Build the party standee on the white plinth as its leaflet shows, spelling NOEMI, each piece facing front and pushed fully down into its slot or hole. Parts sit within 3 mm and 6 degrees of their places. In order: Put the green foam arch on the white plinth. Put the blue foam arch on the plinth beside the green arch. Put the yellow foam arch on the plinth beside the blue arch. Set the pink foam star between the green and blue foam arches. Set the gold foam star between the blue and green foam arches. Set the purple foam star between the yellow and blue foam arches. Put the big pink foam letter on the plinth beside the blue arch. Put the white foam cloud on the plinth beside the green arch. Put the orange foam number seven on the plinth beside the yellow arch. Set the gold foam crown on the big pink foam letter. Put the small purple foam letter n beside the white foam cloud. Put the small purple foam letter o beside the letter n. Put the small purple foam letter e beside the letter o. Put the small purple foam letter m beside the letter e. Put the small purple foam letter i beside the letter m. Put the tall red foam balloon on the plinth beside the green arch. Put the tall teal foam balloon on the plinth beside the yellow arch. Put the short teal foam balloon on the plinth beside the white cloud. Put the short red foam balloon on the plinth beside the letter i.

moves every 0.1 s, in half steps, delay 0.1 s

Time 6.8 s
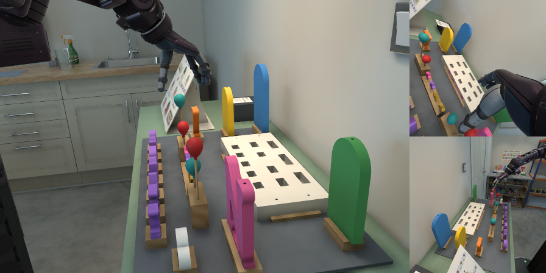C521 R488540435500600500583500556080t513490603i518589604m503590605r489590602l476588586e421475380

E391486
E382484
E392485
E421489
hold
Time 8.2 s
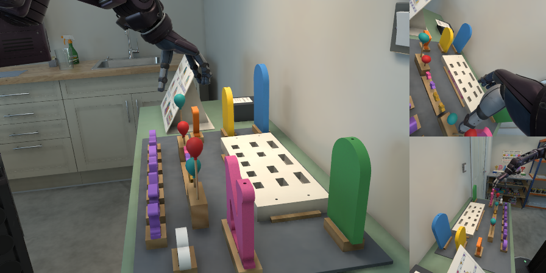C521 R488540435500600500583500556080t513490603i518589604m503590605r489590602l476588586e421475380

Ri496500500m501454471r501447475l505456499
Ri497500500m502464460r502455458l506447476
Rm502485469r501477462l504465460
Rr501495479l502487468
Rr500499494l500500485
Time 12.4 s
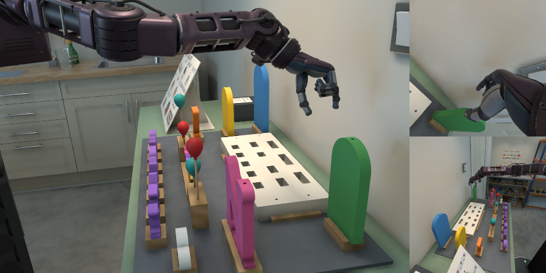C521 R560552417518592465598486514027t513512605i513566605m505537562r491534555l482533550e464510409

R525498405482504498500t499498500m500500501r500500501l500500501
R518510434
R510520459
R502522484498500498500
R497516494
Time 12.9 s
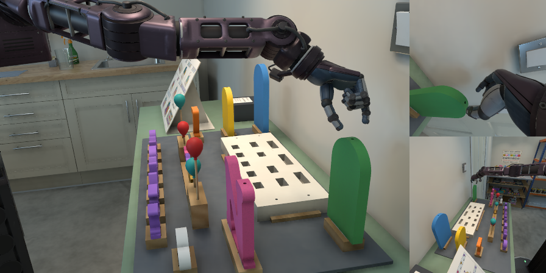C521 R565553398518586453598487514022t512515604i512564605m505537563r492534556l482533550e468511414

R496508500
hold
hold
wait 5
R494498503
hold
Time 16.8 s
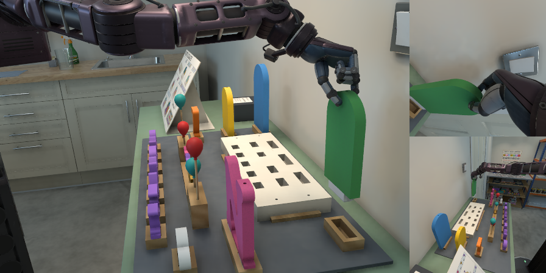C521 R563542403519586452598486514008t513525604i514552605m506538553r492534548l482534544e465507409

R469502616
R472506621500498502500
R474506619
R476504619
R478502617
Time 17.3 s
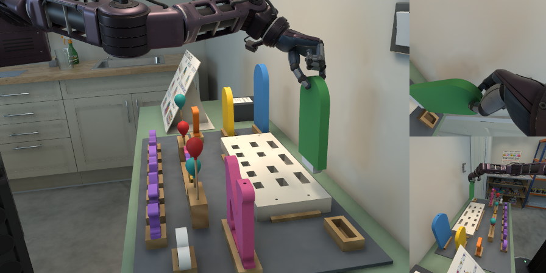C521 R556542430519586452598486515008t513525604i514552605m506538553r491535547l482535543e467509412

R480502619
R482502618e532500563
R483502614500500502500e536458555
R485502608e538432555
R485504608e537434569
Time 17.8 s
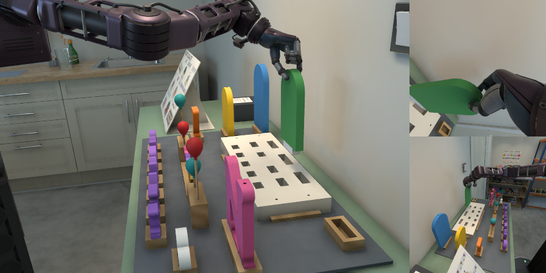C521 R552543458519586452598487515008t513525604i514552605m506538553r491535547l482535543e474511426

R485508614e532444583
R485508616e528458596
R487512616e520470602
R488522606e512480601
R489530588500500500500e505486592
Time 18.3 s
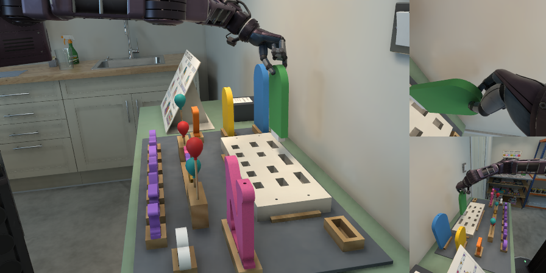C521 R549545486518586452598488514008t513525604i514552605m506538553r491535547l482535543e481498446

R492534557e501492568
R495534529e498500538
R497526508
R496518500
hold
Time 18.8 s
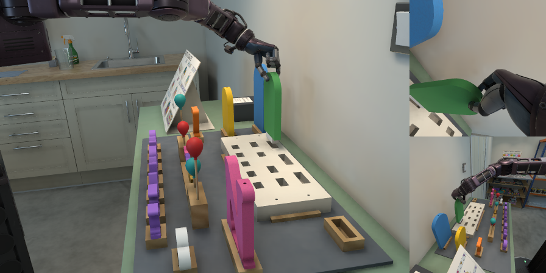C521 R548552498518586452598488514008t513525604i514552605m506538553r491535547l482535543e481497461

hold
R496498502
Rt503511497i501489496r500501499
hold
hold
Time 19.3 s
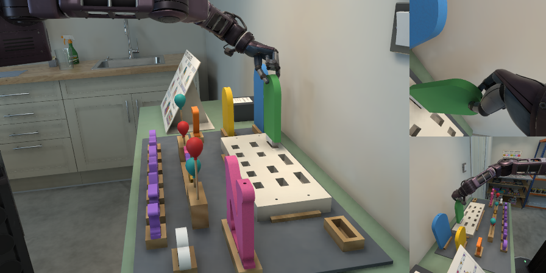C521 R548554498518586452598488514008t514525604i514552605m506538553r491535547l482535543e481497461

hold
Rt499512497
hold
R498498498
hold
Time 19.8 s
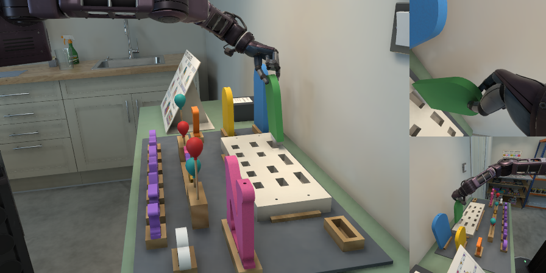C521 R548554498518586452598488514008t515525605i513552605m506538553r491536547l482535543e481497461

hold
hold
R498498500498498502500
R498496500498498504500
R500496500499496508500
R502496500499494510500
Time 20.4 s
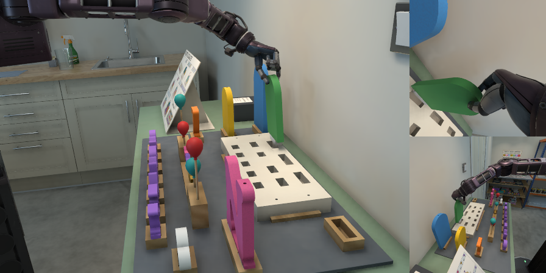C521 R548554498517586452598489515008t514525605i513552605m506538553r491536547l482535543e481497461

R502496498499494510500
R502496498499494508500
hold
hold
hold
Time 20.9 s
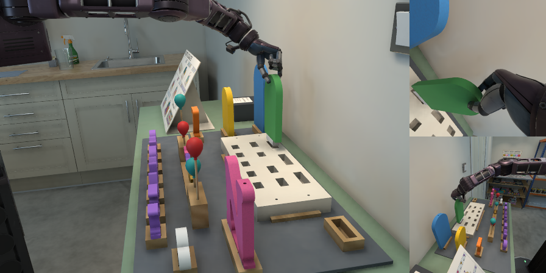C521 R549553497513587452598496520008t514525605i513552605m506538553r491536547l482535543e481497461

Rt499512496
hold
hold
R496498502
R496500504
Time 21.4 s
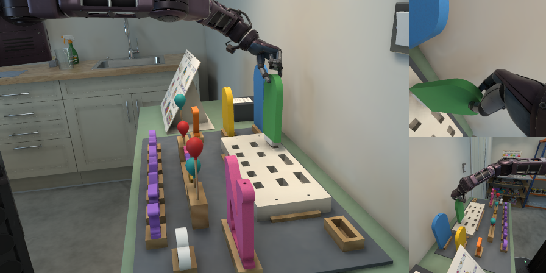C521 R549553497513587452598496520007t513525604i513552605m506538553r491536547l482535543e481497461

R496504504
R496506502
R496508502
R498510500
R498512500
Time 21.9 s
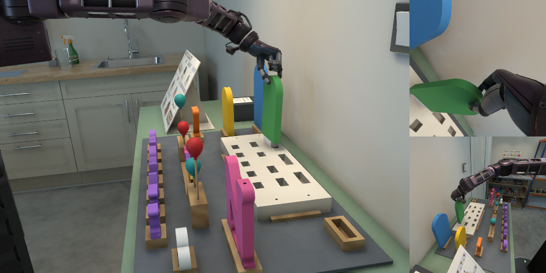C521 R549555498513587452598496520007t513525604i513552605m506538553r491536547l482535543e481498462

R496510500
R496512500
R498498500t503510497
hold
hold
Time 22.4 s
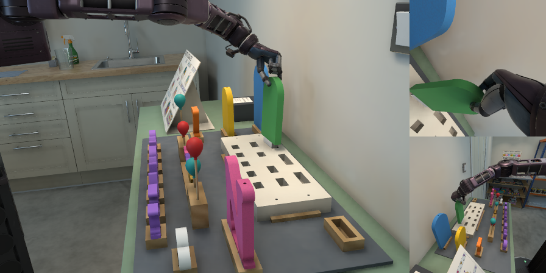C521 R549556498513587452598496520007t510526604i513553605m506538553r491536547l482535543e481499462

hold
hold
hold
R496492500
R496486500
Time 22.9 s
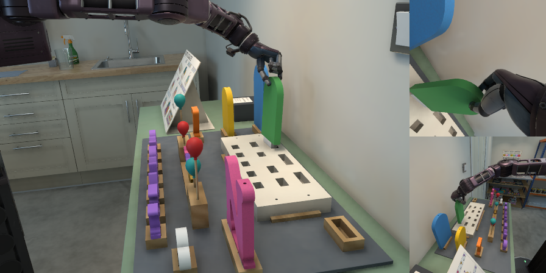C521 R549556498513587452598496520007t512525604i513553605m506538553r491536547l482535543e481498462

R496482500
R496482500
hold
hold
hold
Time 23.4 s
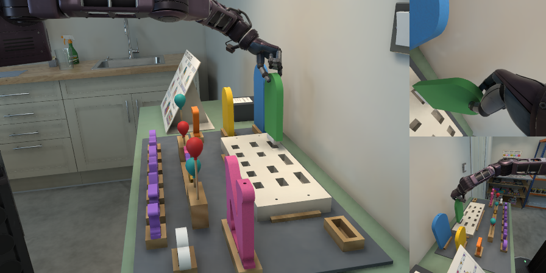C521 R549553498513587452598496520007t513525604i513553605m506538553r491536547l482535543e481497461

hold
hold
R496500502500502500500
R494504503500506500500
R494508503500508500500
R494510501
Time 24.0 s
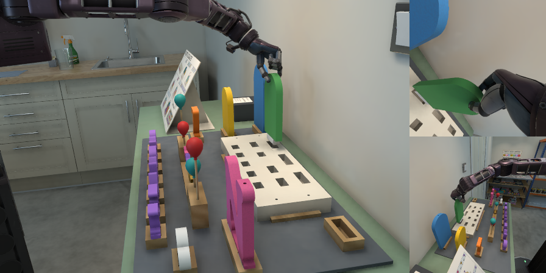C521 R548554498512587451598496517007t513525604i513553605m506538553r491536547l482535543e481497462

R496510500
R496512500
R498512500
R496510500
R496508500
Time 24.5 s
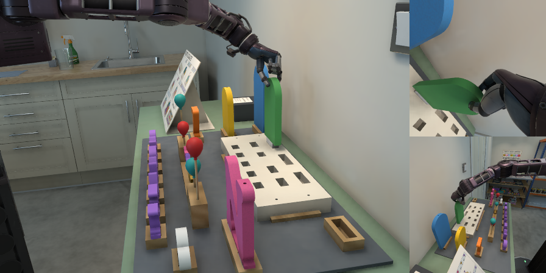C521 R548557498511587451599497516007t513525604i513553605m506538553r491536547l482535543e481499463

R496510500
R498510500
R498510500
R498510500
R496510500
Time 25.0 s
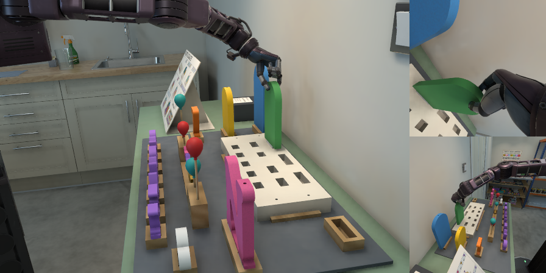C521 R548559498511587451599497516007t513525604i513553605m506538553r491536547l482535543e481501464

R496508500
R496504500
hold
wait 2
R498498500t501506499i501494499
R498494500t500501500i500499500
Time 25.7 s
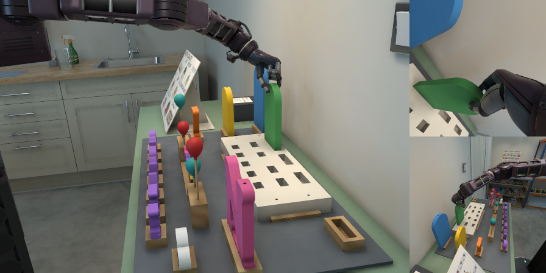C521 R548561498511587451599496516007t512525604i513553605m506538553r491536547l482535543e481502464

Rt500498500i500502500
Rt500496500i500504500
Rt500493500i500508500m500500502r500500501l500500501
Rt500493500m500499505r500499503l500499503
Rt500496500m500498506r500498506
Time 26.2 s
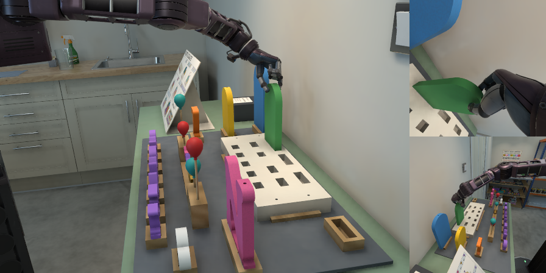C521 R548560498511587451599497516014t512521604i513558605m506538553r491536547l482535543e481502464

Rm500499506r500500504l501498504
R496490500t500498500i500502500m500500505r500500502l500500503
R496476500r500500502
R496454502502500500500l500500501
R499428506506500499500l500500501e507456491
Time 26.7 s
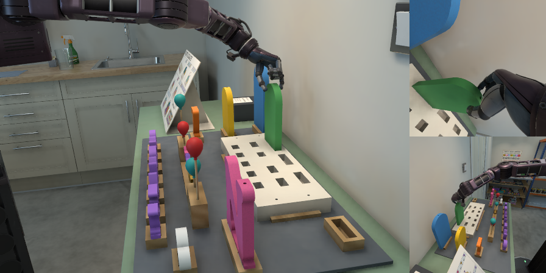C521 R548559498511587451599496516021t512516604i513563606m506537561r492535552l482534548e481501464

R504412518512500501500r500500502e503440494
R509410531520500502500l501500501e500446504
R515428549528500503500e496464517
R518454562534498503500r500499501
R519474570538498502500l500499501
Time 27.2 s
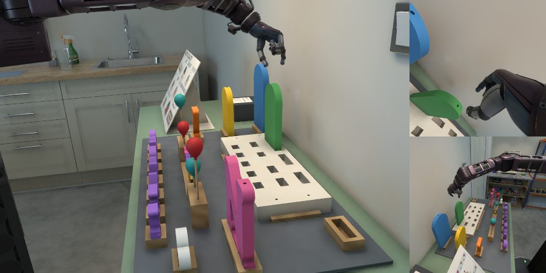C521 R550541504510592462599496515022t512515604i513564606m506537562r492534555l482533549e481490463

R511488571539498504500
R499496570541500504500
R483500572540498502500
R473504575540498502500
R468506584538498502500
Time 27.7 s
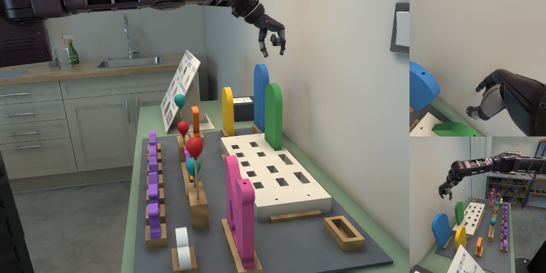C521 R552538522507600494599494515022t512515604i513564606m506537562r492533556l482532550e480491470

R471510589534500503500
R475516593524500502500
R484520576514500501500
R489526551
R494524523
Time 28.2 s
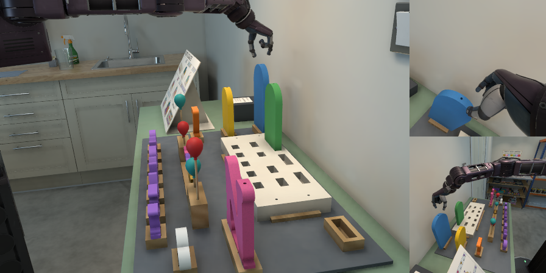C521 R546542543505598518599493514022t512515604i513564606m506537562r492533556l482532550e478496479

R497520506
R498510500
hold
hold
hold
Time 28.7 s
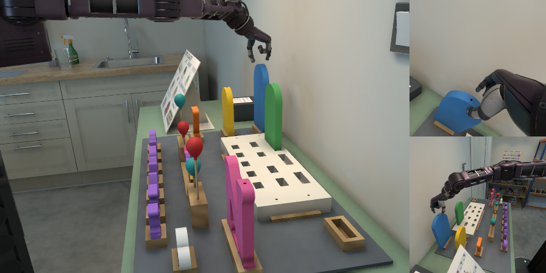C521 R546546546505598519599493514022t512515604i513564606m506537562r492533556l482532550e476499483

hold
hold
R500506500t501505501i500494500
R502514502
R502528504t500505500i500494500
R500536504t500506500i500494500
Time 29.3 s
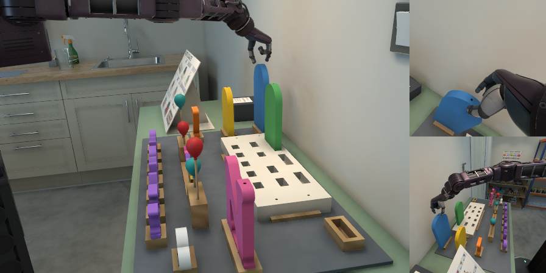C521 R547547546505598518599492514017t513518605i513560606m506537562r492533556l482532550e475500484

R498534500t500506500i500494500
R496524500t500505500i500494500
R498512500500500500500t500505500i501493500
Rt500504498i501495498
Rt500509497i501491497m500500498r500501498l500501498
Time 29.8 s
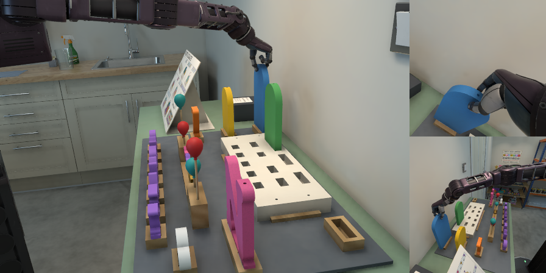C521 R547554546505598519599493514008t513524605i513553606m506537562r492533556l482532550e473503488

R496500500t501513495i502488495m500500497r500500497l501500498
Rt501513496l501500498
Ri502488496m500500497r500500498l501501498
Rr500500498l501500498
Rt501512497m500500497r500500498l500500498
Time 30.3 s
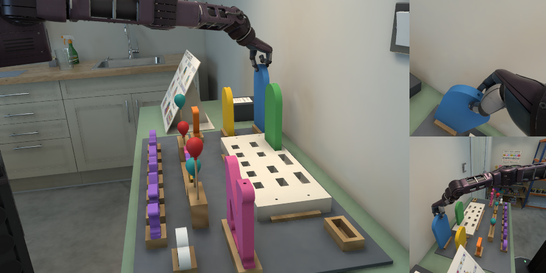C521 R547554546505598518599493514007t513525604i513552605m506537558r492534552l482533547e473504489

hold
Rm500500497r500500498l500500498
hold
R496492500
R496480500m500501498r500501498l500501499
R496460500
R498438498
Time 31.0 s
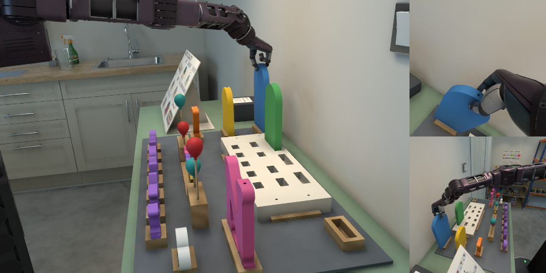C521 R547553546504598518599493514007t513525604i513552605m506537554r492534549l482533544e473503488

R499418490
R504402476r500501499l500501499
R509404453
R517420428e523456429
R523450407e521468413
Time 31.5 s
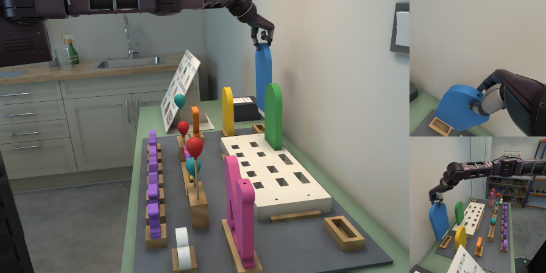C521 R548536543505598518599493514008t513525604i513552605m506538553r492535548l482535543e478493480

R527474393r499501499
R527496387498498502500
R525504385
R521510385
R517512386
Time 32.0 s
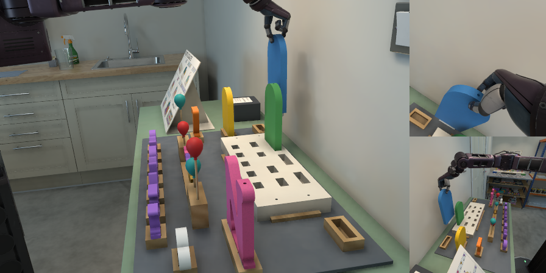C521 R556528517504598518599493515008t513525604i513552605m506538553r491536547l482535543e482490458

R515516386
R513520384500500502500
R509522385e486506423
R507524385
R501524389
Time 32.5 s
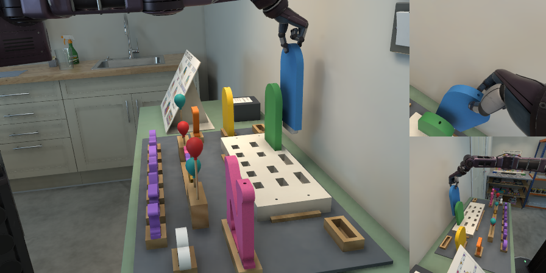C521 R560533489503598518599494515008t513525604i513552605m506538553r491536547l482535543e480493438

R492522402
R479516432
R460512466
R455514492
R464522506
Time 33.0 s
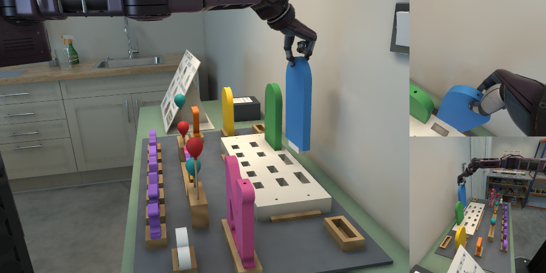C521 R558538469503598518599494515008t513525604i513552605m506538553r491536547l482535543e475495423

R480526506
R492522503
R496514500
hold
R496500502
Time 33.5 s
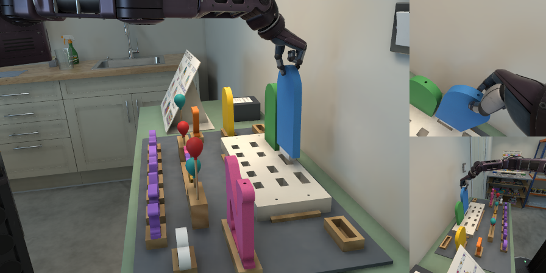C521 R553543469503598518599494515008t513525604i513552605m506538553r491536547l482535543e473497419

hold
hold
hold
hold
R494500503500502500500
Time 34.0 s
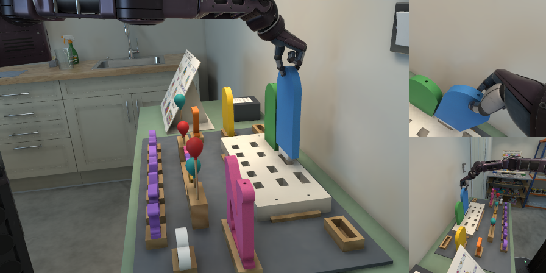C521 R553543469503598518599494515008t513525604i513552605m506538553r491536547l482535543e473497419

R490502503500504500500
R490506503
R494508501
R498510500
R498510502
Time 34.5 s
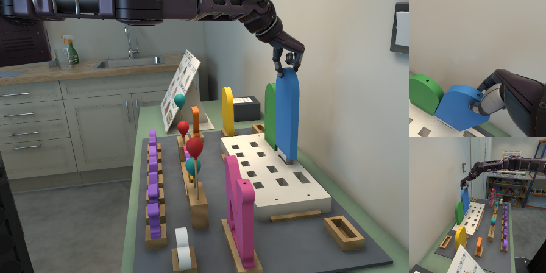C521 R552544470503598518599494513008t513525604i513552605m506538553r491536547l482535543e473497419

R496510502
R496512500
R496516498
R498498500500500500500
hold
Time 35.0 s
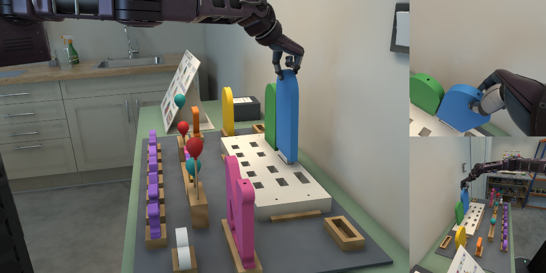C521 R552546470504598518599494513007t513525604i513552605m506538553r491536547l482535543e473498419

hold
hold
hold
hold
R498492500
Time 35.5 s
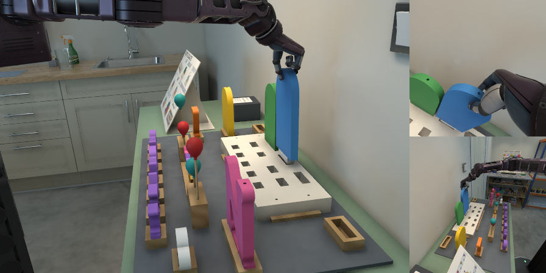C521 R552546470503598518599494513008t513525604i513552605m506538553r491536547l482535543e473498419

R498488498
R498484500
R496484500
R496488502
hold
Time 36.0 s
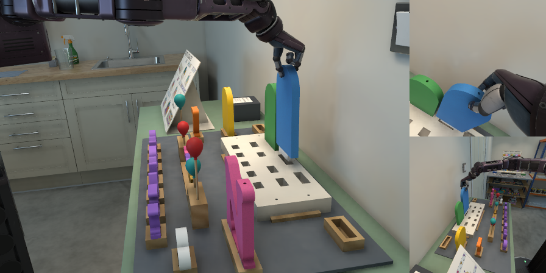C521 R552544470503598518599494513008t513525604i513552605m506538553r491536547l482535543e473497419

hold
hold
hold
R496500502
R496504504
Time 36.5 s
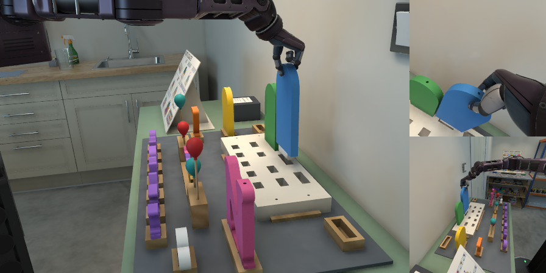C521 R552543470503598518599494513008t513525604i513552605m506538553r491536547l482535543e473497418

R497508506
R496508504
R496510502
R498510500
R498510500
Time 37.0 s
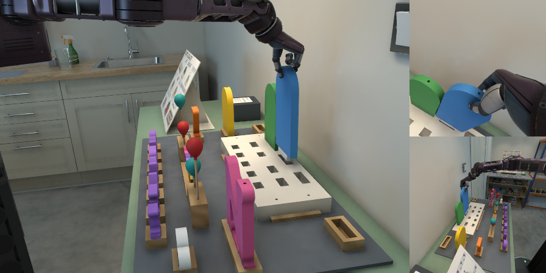C521 R552545470503598518599494513008t513525604i513552605m506538553r491536547l482535543e473497419

R498508500
R496510500
R496510500
R496510500
R498510500
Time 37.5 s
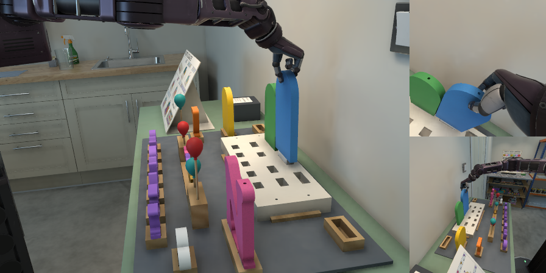C521 R552547470503598518599494513008t513525604i513552605m506538553r491536547l482535543e473498419

R498510502
R496510502
R496510502
R496510500
R498508500
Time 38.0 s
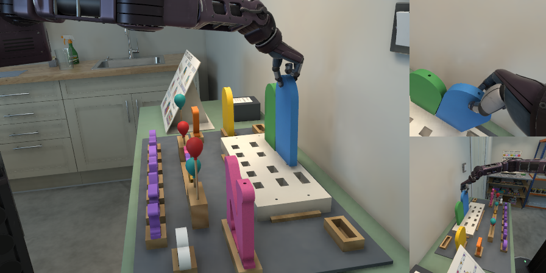C521 R552551470503598518599494513008t513525604i513552605m506538553r491536547l482535543e473500420

hold
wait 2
R496498502t501506498i501494498
R496496502t501500500i500499500
Rt500498500i500502500
Rt500496500i500504500
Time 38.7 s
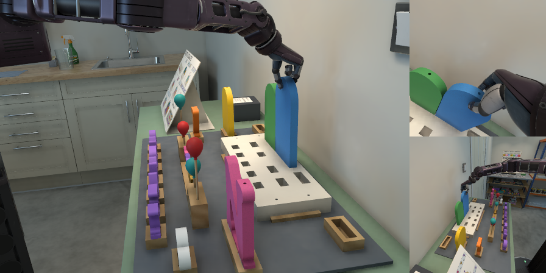C521 R552551470503598518599494513008t513524604i513553605m506538553r491536547l482535543e473500420

R498496500t500492500i500509500m500500502r500500501l500500501
Rm500499506r500498505l500500503
Rt500496500m500498506r500499504l500499503
Rm499499506r501498504l501498504
Rm499500504r500500504l500499503
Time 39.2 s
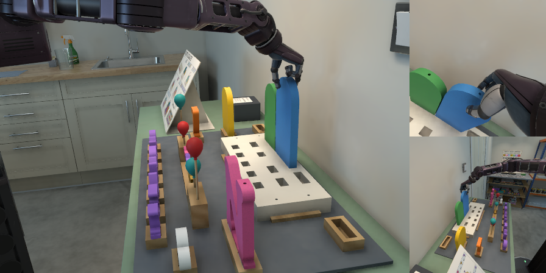C521 R552551470503598518599494513020t513516605i513561605m506537556r491534550l481535545e473500420

R496492502t500499500i500501500r500500504l500500501
R496478502m500500502l500500501
R494454503l500500501
R492430503
R481428510498500500500l501500501
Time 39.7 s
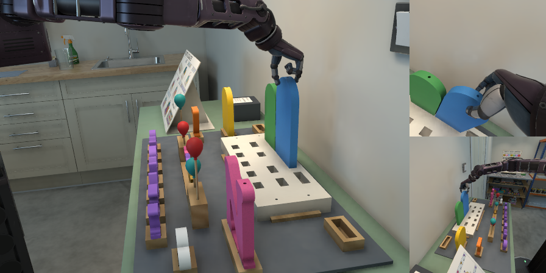C521 R552547470503598518599494513022t513515604i513563606m505536562r491534555l481533548e473499419

R468446519
R455478535498500500500
R445508554498500502500e502496502
R441528576496500502500l500499501
R445536594496500502500
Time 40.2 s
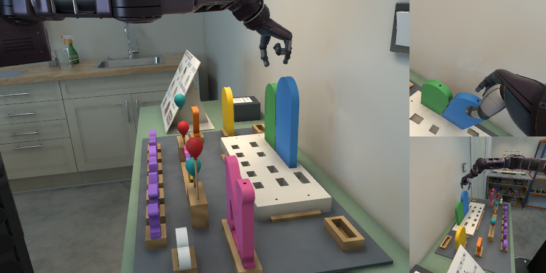C521 R544538476503598517599494513022t513515604i513563606m505536562r491534555l482533549e472495417

R452536603496500502500
R456536607494500503500
R458534607494498503500
R459534609494498503500e524514582
R459532609494500503500e521510588
